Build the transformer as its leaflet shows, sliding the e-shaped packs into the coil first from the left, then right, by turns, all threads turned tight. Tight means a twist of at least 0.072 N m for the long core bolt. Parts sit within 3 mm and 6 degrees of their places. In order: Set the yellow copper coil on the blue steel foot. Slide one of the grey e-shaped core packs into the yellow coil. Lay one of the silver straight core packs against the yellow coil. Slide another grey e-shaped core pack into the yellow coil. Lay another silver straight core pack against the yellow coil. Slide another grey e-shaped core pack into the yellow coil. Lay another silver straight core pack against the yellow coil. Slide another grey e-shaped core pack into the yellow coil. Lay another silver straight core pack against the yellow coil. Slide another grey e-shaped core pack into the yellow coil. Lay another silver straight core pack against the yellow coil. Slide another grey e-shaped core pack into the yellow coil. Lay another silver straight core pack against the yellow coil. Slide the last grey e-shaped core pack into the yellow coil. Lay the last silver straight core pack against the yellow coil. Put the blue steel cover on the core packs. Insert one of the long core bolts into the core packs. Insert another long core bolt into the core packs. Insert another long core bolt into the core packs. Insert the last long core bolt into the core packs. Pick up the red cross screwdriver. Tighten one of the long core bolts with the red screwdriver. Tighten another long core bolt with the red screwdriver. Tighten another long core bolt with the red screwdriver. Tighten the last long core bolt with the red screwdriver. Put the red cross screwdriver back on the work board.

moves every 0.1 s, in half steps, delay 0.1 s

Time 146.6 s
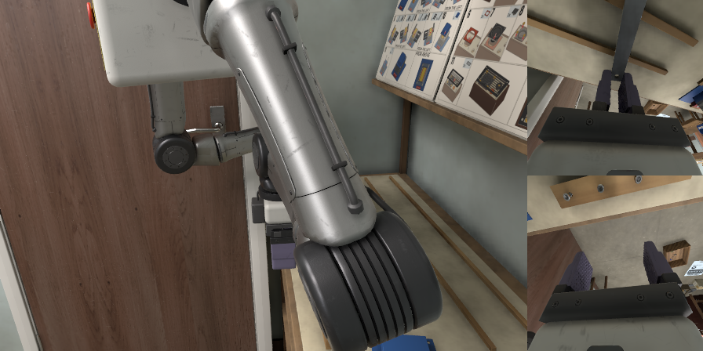C520 R505593405500600500503500400077e521553325 L519610513499600500521500402015e440569491

L496466392499508504500
L496468392499510504500
L496468392499510504500
L496468392499508504500
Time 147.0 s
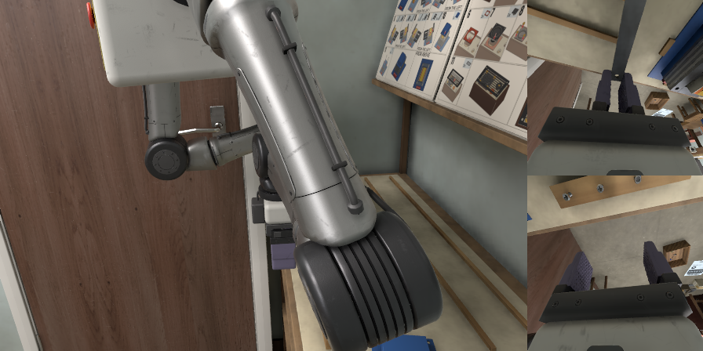C520 R505593404500600500503500400077e521553325 L518602491497600500514500401015e439569481

L496472390499508504500
L496478390499510502500
L496486390499510502500
L496500399499508502500
